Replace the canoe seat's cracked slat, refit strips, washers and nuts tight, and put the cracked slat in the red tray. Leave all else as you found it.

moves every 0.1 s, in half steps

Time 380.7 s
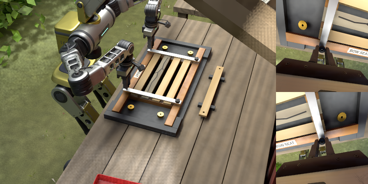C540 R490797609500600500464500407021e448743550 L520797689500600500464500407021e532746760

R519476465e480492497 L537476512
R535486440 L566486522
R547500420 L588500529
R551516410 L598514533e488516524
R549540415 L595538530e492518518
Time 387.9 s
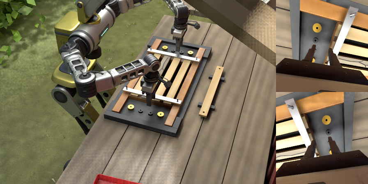C540 R518800587500600500464500407042e454747551 L556800686500600500464500407042e534750757

R508496583 L449498434
R506518562e534494517 L462520450
R504526533 L481526473
R502522510 L495522491
R498514501 L500512500
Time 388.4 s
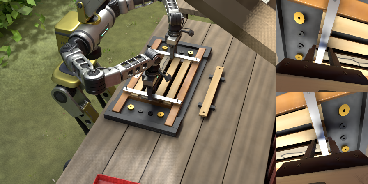C540 R519804598500600500464500407042e462746555 L549804677500600500464500407042e537749748

L501504502
hold
hold
R502500499500500500460 L500500500500500500460
R500500500500500500460 L500500500500500500460
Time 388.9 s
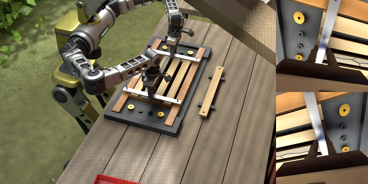C540 R519804598500600500464500407023e461746555 L549804677500600500464500407023e537750749

R500500500500498500473 L500500500500500500470
hold
R500498500 L500498500
R500488500 L500488500
R500474500 L500474500
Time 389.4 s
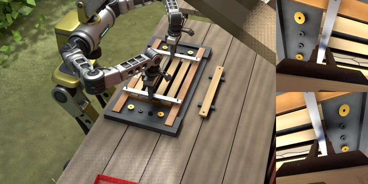C540 R519802598500600500465500406023e461746555 L549802677500600500464500407023e537749749

R500466500 L500466500
R499464498 L501466502
R494468485 L506468515
R487474466 L513472534
R476492436 L523492562
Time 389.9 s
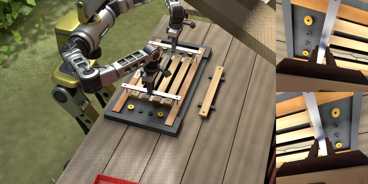C540 R517794593500600500465500406023e458743554 L551794683500600500464500407023e536747751

R469516418 L531516582e472514566
R473542433 L523542566e477520552
R484556463 L514556537e487522528
R494548485 L508548516e495514510
R499528496 L502530506e499508503
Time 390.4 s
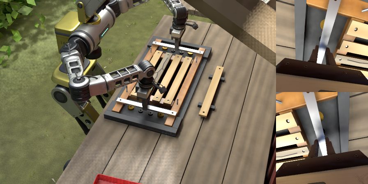C540 R512806580500600500465500406023e447749549 L556805695500600500464500407023e531751763

R500512500 L498512501e500504500
hold
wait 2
R500500500500500500520
hold
hold
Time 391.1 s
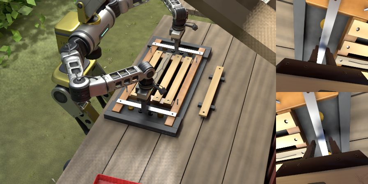C540 R512807580500600500465500406043e447750549 L556806695500600500464500407023e531752763

hold
R500492500
R500480500e498486501
R503472514500508500500
R510468537500522500500
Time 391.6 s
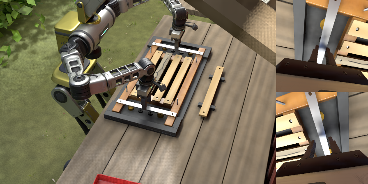C540 R513802582500600500460500408043e448748549 L556806695500600500464500407023e531752763

R517472566500542500500
R525484593500568500500
R529496609500586500500e577474539
R529500611500596500500e578470547
R529500611500600500500
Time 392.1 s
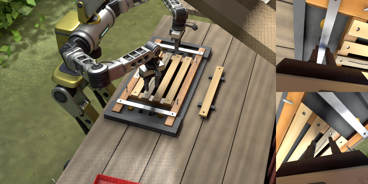C540 R520799609500600499409500458043e466741558 L556806695500600500464500407023e531752763

R529500611502600499500
R529500611501594497500
R531502610499588498500
R525514593500568500500e554484569
R515530563502538499500
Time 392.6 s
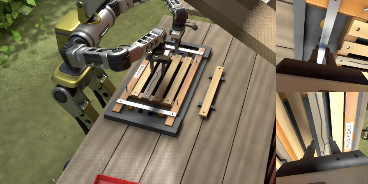C540 R527801638500600499405500532043e485736578 L556806695500600500464500407023e531752763

R508534531502514499500
R504530509502504499500
R501518502
hold
hold
hold
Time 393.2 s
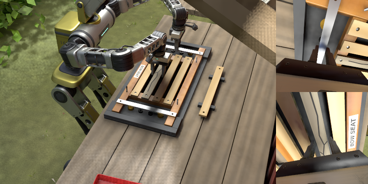C540 R528807640500600500407500536043e488739581 L556806695500600500464500407023e531752763

R500500500500500500460 L500500500500500500533
R500500500500500500460
R500500500500500500460
R500500500500500500490
R500494500500500500490 L500494500
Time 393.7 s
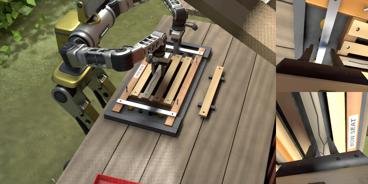C540 R528807640500600500407500536035e488739581 L556806695500600500464500407056e531752763

R500482500500500500490 L500484500
R500464494 L502468493499504498500
R496452484 L503454484499510498500
R484452459500506500500 L508452460499524496500
R473460423500518500500 L517460427496542491500
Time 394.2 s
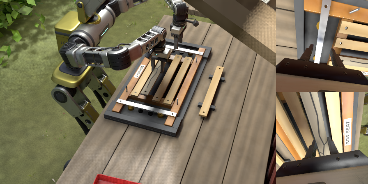C540 R527797636500600500407500538035e484735577 L557797691502600499456500410056e532748759

R465474396500536500500 L521474402493554488500
R461490386500558500500 L521488392489560489500
R461498386499574503500e413498435 L523498391488566490500
R461500386499584503500e412502443 L522500389485570489500
R461500386498588501500e410510449 L521500387484570491500
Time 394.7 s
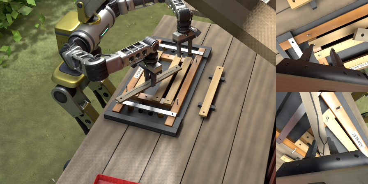C540 R516794605500600500443500582035e461734558 L563794662508599486413500451056e540748739

R459500387500588500500e408514456 L519498386483570494500
R461500386500586500500 L518500389483570496500
R461500386498582501500 L518500389481568496500
R463506390498572501500 L516508396483562500500
R465516396500558500500 L515518404485552501500
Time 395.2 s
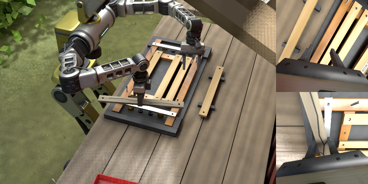C540 R505794574500600500519500598035e437741549 L568794631495595469401499513056e541753713

R473526418500538500500 L511528427489540500500
R484534453 L507534461492526501500
R494528483498502501500 L504526488496514501500
L501512497
R500502500
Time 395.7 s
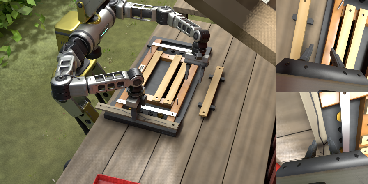C540 R501801562500600500536500593035e430746547 L569800621486593466407500536056e538758700

hold
hold
B504500500
B516500500
B532500500
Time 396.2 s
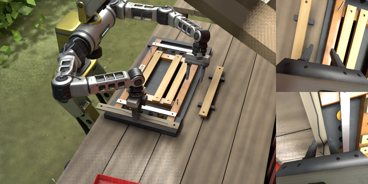C540 R503801561501600500536500593035e433746546 L571800620487593465406500535056e541758699

B544500500
B546500500
B539500500
L498498501 B525500500
hold
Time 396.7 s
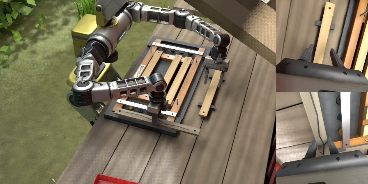C540 R524801553500600500536500593035e453746538 L592801612486593466406499535056e560758692

hold
hold
hold
hold
hold
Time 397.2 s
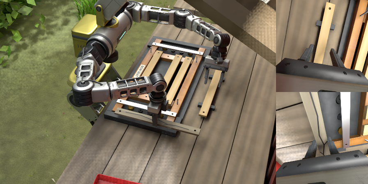C540 R523801553500600500536500593035e452746539 L591800612487593466406500535056e560758692

R500508500 L501514502
R502520499 L501528504
R502524499 L501536504
R500522500 L501536504
R498520501 L501532502498502501500
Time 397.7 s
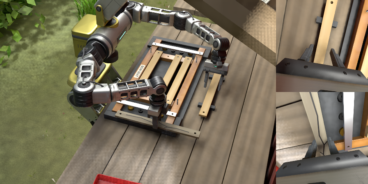C540 R524806553500600500536500593035e453747538 L592807613487593466406500535056e561762693

R500516500 L500520500
L500510500500500500500
hold
hold
R500500500
R500500500500500500510 L500498500500500500460
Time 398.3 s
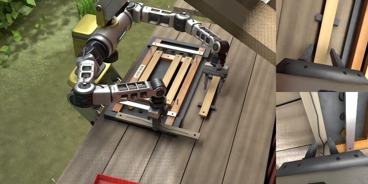C540 R524808553500600500536500593035e453748538 L592810613486593465407500536056e561763693

R500500500500500500507 L500498500500500500460
L500500500500500500460
L500500500500500500490
R500498500 L500498500500500500490
R500488500 L500490500500500500490
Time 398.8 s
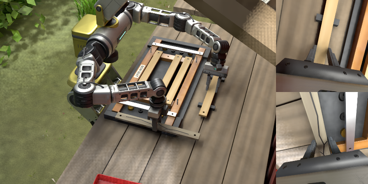C540 R524807553500600500536500593042e453748538 L592810613486593465407500536035e561763693

R498474501500496500500 L500476500
R497462503500476500500 L493458503
R497454508500454500500 L483446506
R492454514501428502500e498494501 L459440516e511470541
R488460519501410502500e494486502 L433446526500500500500
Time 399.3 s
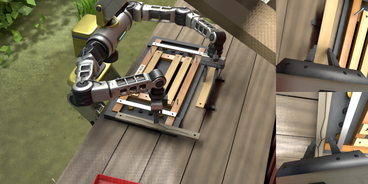C540 R522796555500600500493500600042e452746538 L585797615487593465407500535035e562758698

R486470525500402500500 L416462532
R485474527500400500500 L407478535
R484480530500402500500 L403492537
R484486530500402500500 L403498537e503498552
R484490530500400500500 L403500537e501496542
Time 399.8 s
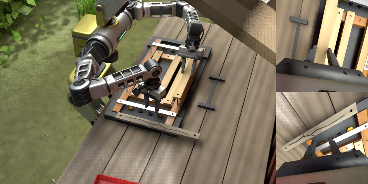C540 R518791563500600500415500553042e451745539 L559793625487593465406501535035e564756714

R484490532500400500500 L401500538e500496539
R484492532500402500500 L401502538e499494530
R482494532501402502500 L403502537
R480496533501400502500 L406510534
R480498533500400500500e498498501 L415520530
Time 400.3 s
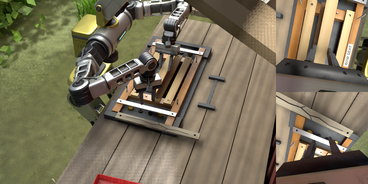C540 R513789572500600500408500461042e450745539 L533794635487593465406500535035e564755722

R481500535500402500500e498494501 L442534522
R480500538500404500500e503496501 L470540511
R482500537500412500500e502498499 L489532504
R482500532501428502500e506500500 L496520501
R490500519501460502500e504498500 L500510500
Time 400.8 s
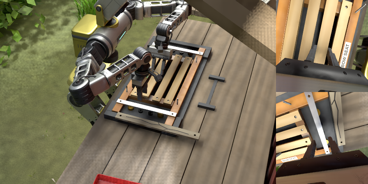C540 R508789582500600500462500407042e451744539 L527802638486593465407500536035e564758722

L500504500
R500500500500498500500
hold
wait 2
L502500499
L502502499
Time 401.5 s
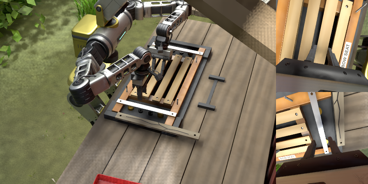C540 R508789582500600500465500406042e451744539 L527803637487593465407500536035e564759722

L500504500
L500506500
L501508502
L501508502
L500508500
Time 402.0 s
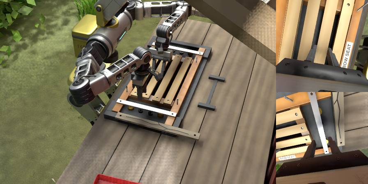C540 R508789582500600500465500406042e451744539 L527805638486593465407500536035e564760722

L500508500
hold
hold
hold
L500500500500500500510
L500500500500500500508
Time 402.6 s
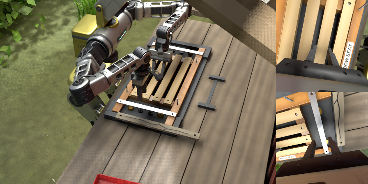C540 R508789582500600500465500406042e451744539 L527806638486593465407500536037e564760722

hold
hold
R493500503 L500494500
R479500508 L500484500
R470498511 L501468502502496499500
